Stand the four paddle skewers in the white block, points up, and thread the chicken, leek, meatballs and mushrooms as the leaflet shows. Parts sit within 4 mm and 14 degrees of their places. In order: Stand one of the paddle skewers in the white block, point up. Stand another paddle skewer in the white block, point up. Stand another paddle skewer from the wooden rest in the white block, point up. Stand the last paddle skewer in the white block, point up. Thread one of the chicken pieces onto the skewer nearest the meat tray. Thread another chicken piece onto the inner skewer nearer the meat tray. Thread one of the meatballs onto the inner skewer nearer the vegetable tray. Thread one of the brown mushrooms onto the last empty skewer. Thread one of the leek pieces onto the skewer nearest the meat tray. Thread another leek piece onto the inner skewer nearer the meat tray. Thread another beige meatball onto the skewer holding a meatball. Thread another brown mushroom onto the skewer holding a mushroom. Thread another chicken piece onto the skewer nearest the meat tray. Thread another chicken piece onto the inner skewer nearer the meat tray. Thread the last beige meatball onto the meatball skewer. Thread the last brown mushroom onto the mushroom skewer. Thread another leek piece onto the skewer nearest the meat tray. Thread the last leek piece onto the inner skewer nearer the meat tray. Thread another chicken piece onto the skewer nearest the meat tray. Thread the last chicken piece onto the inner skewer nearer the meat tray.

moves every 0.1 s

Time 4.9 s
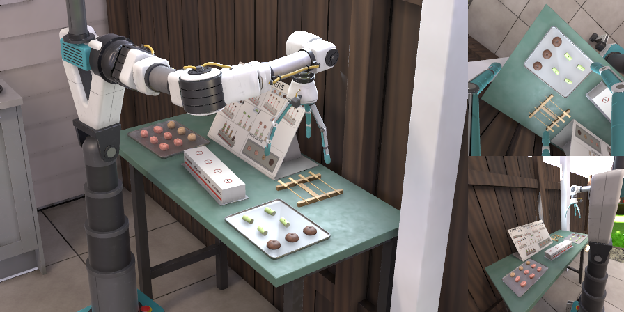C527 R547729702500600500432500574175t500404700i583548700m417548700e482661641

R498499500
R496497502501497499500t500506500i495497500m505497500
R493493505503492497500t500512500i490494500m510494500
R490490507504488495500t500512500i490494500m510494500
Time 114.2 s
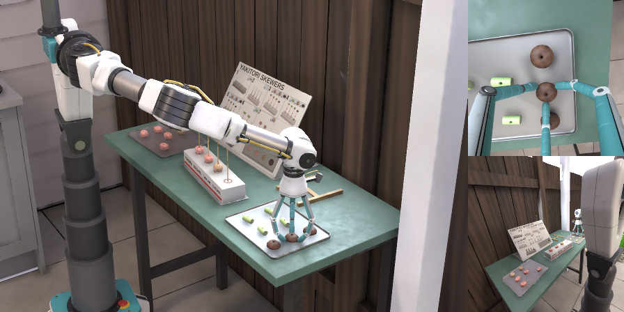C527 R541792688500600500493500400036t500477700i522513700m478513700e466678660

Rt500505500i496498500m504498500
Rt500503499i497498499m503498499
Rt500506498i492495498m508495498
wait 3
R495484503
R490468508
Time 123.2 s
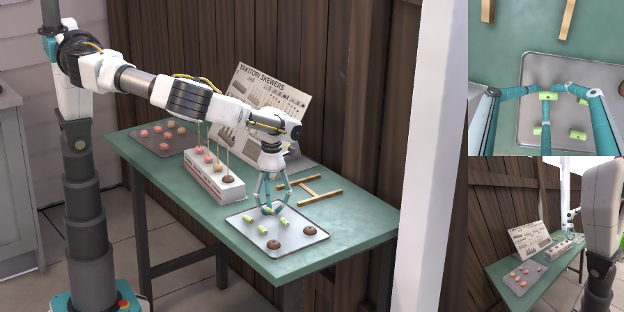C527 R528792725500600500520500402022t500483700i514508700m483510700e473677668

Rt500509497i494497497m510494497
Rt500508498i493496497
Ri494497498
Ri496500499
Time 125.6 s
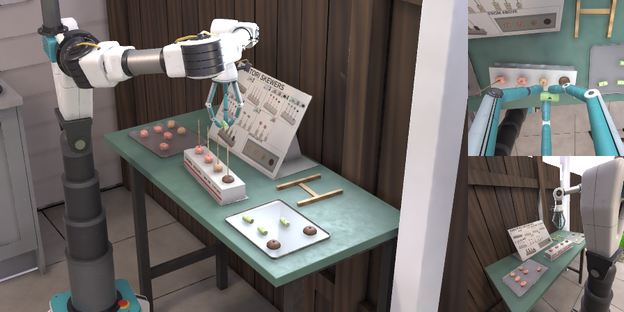C527 R492740773500600499498499400016t500487699i509506699m483511700e482654687

R453499561501502500500e519487556
R454498560501503500500e516489558
R457499555e512491556
R463499547501502500500
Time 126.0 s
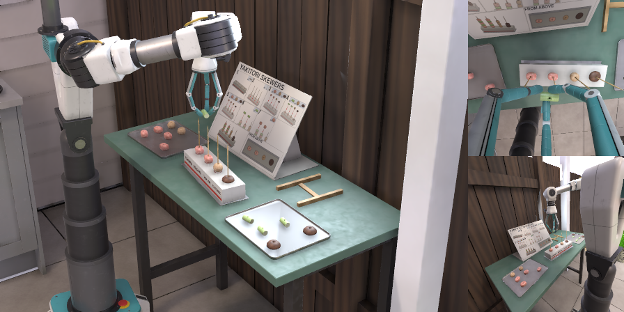C527 R476739795501600499495499400016t500487699i509506699m483510700e489648710

R475499530
hold
hold
R499499499
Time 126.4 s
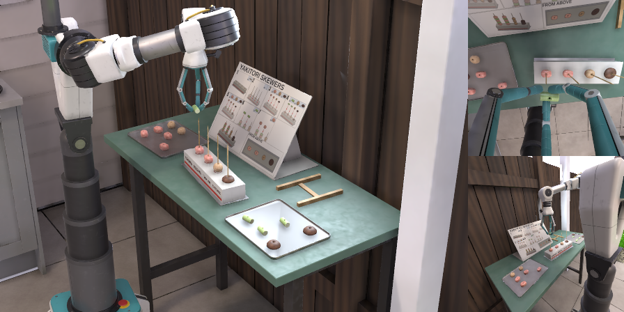C527 R470739802500600500494500400016t500487699i509506699m483510700e490648718

hold
hold
hold
R501506507499497500500
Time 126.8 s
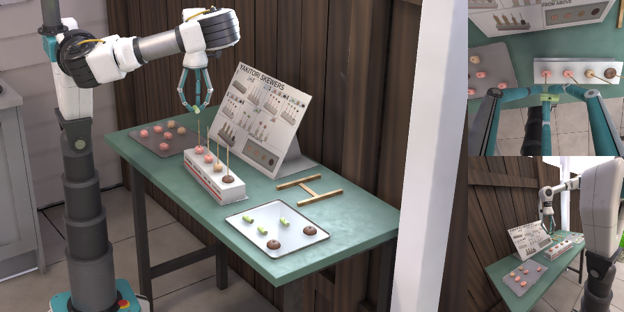C527 R470739802500600500494500400016t500487699i509506699m483510700e490648718

R504514512499495501500
R504518511499495501500
R501517507
R499518502
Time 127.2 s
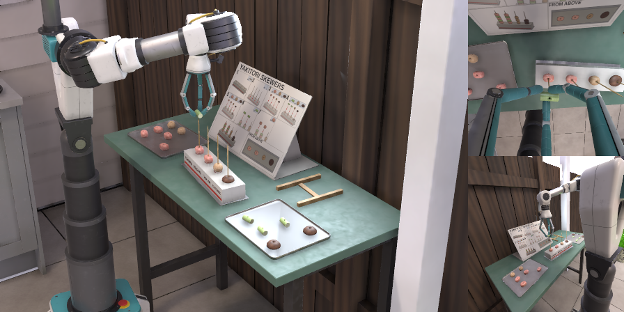C527 R472746805499600499499499400016t500487699i509506699m483510700e491651722

R498522500
R498534500
R498544500e505522505
R497551500e505524508
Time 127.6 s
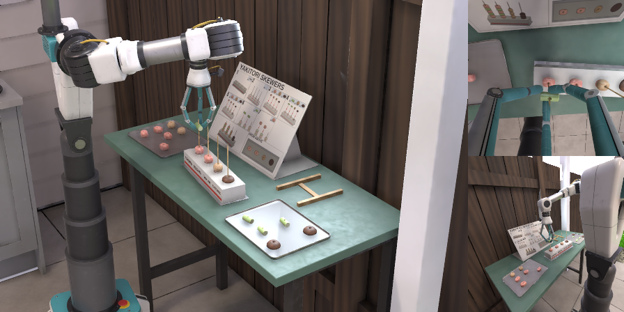C527 R471759805499600499499499400016t500487699i509506699m483510700e493657724

R497550500501500499500
R497539500
R498526500
R498513500
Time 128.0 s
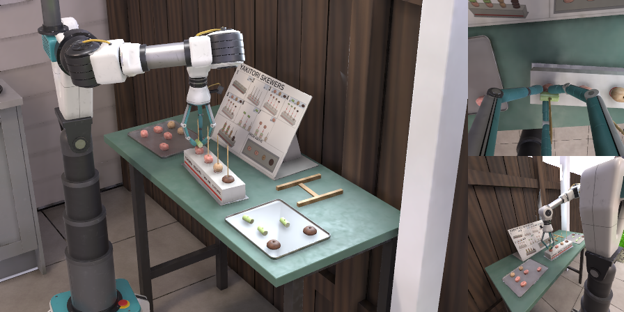C527 R471772805500600500499500400016t500487699i509506699m483510700e494664727

hold
hold
hold
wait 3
R499500500
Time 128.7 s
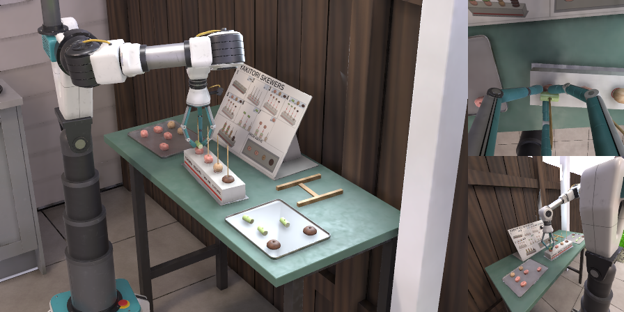C527 R471773805500600500499500400016t500487699i509506699m483511700e494665727

hold
hold
R499500501499500500500t500501499i499501499m505496498
Rt500501500i501500500m501500500
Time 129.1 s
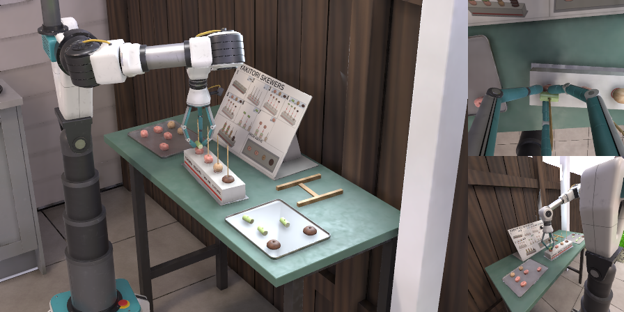C527 R471773805500600500499500400017t500486699i509505698m483511700e494665727

Rt500499500i501501500m499501500
Rt500498500i502501501m499501500
Rt500497500i502502500m498500500
Rt500497500i503502500m498501500
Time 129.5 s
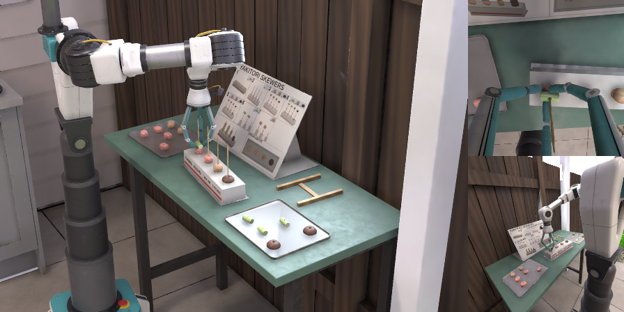C527 R471774805500600499499499400022t500484699i512507699m481512700e494665728

Rt500496500i505504500m498501500
Rt500496500i505503500m500500499
Ri504502501m502498500
Ri502501501m502498500
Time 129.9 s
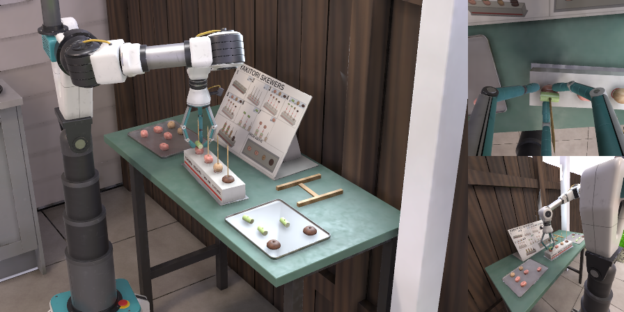C527 R471774805500600499499499400029t500479699i517510699m481511700e494665728

R499489500m501499500
R499471500
R498451501
R498437501e494467486
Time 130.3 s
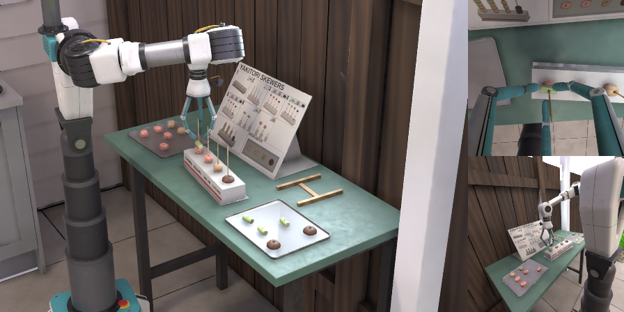C527 R471762805500600500499500400029t500479699i518510700m482511700e493661726

R500433496e492465480
R505436487500499500500
R511451471t500497501i502501500m498501500
R520472453500498500500
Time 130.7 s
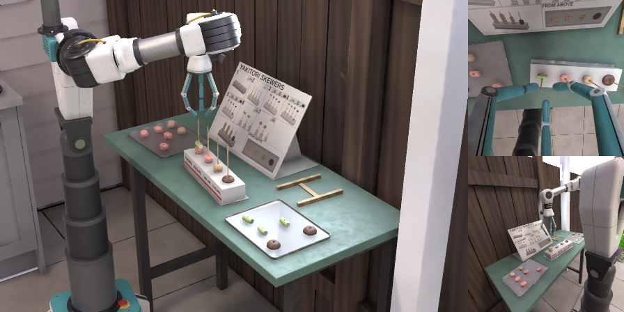C527 R474742799500600500500500400031t500478700i519511700m481511700e490650716

R525489440499497500500t500498500i502501500
R529496433499497500500e480510427
R529497433499497500500e475511429
R528497434499497500500e471514431
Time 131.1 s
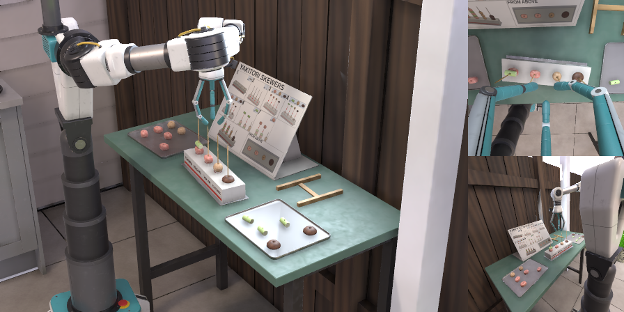C527 R485740775500600500504500400034t500477699i520511700m480512700e484653690

R527498435499497500500e468517435
R528497434499497500500e465519440
R528500434499497500500e463520445
R528503435499496500500
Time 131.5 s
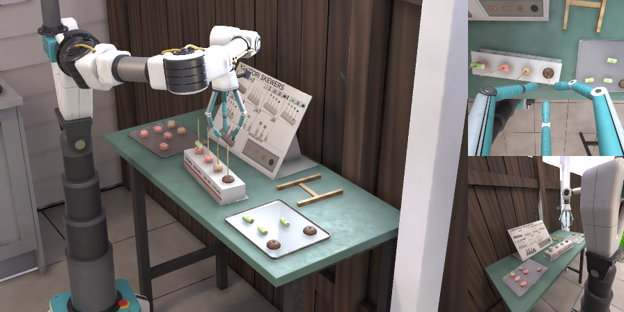C527 R495740751499600500507500400034t500477699i520511700m480512700e471659668

R526514438499496499500
R524529444499496499500
R519544452499495500500
R517554459499495500500
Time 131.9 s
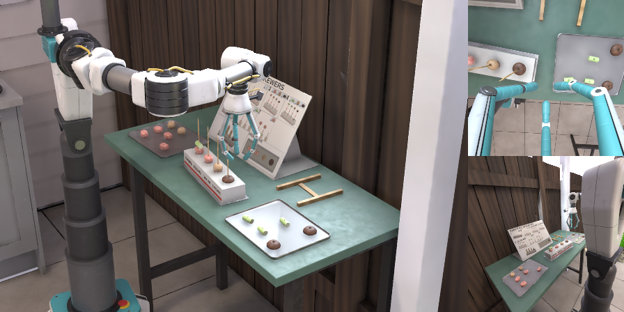C527 R504752731499600500513500401034t500477699i520511700m480512700e460668656

R515558464499495499500
R514560465499495499500e490514492
R513557467500496499500e492510494
R512550471500496499500e496508496
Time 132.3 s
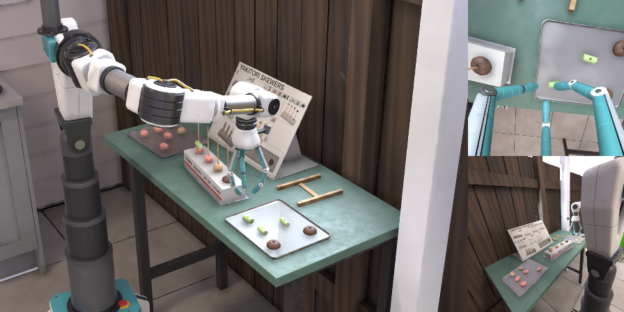C527 R509771719499600499518500402034t500477699i520511700m480512700e457673652

R508536479e498508497
R503519489e498506498
Re498503498
hold
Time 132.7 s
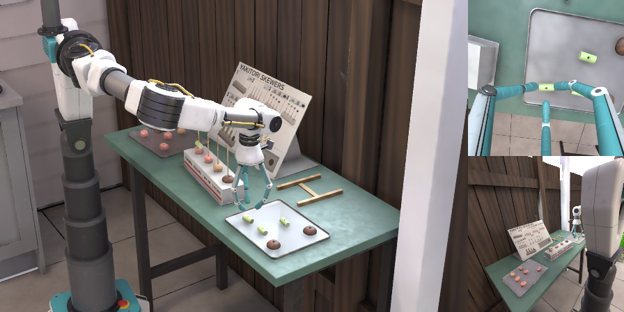C527 R511780713500600499521499402034t500477699i520511700m480512700e456675652

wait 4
R499498501
hold
hold
R498512501
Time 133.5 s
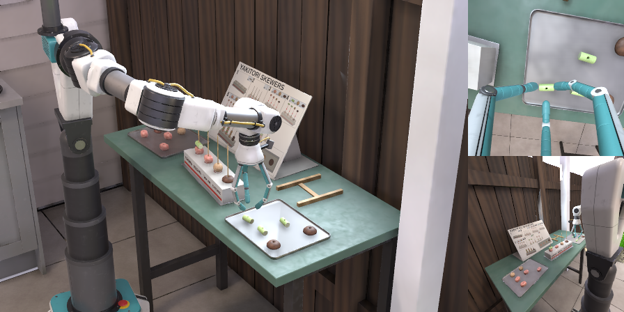C527 R511780714500600499521499402034t500477699i520511700m480512700e456675652

R498525500
R498532500
R499526500
R498515501
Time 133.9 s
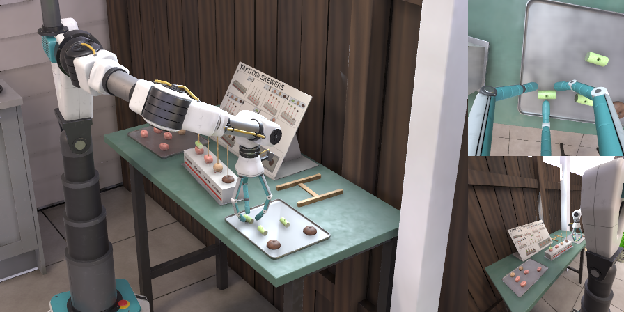C527 R511791714500600499521499402034t500477699i520511700m480512700e459676654

hold
hold
R498499500t500502501i497498500m503498500
Rt500504501i495497500m505497500
Rt500505500m505497500
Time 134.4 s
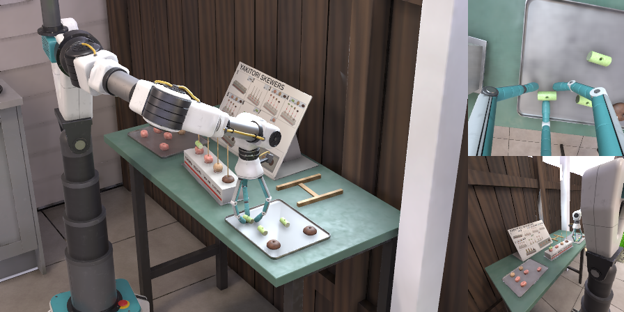C527 R511792714500600499521499402028t500478700i517510700m482510700e460677655

Rt500507500i495497500m505497500
Rt500507500i495497500m505497500
Rt500501500i495497500m501499500
Rt500503499i498499500m503498499
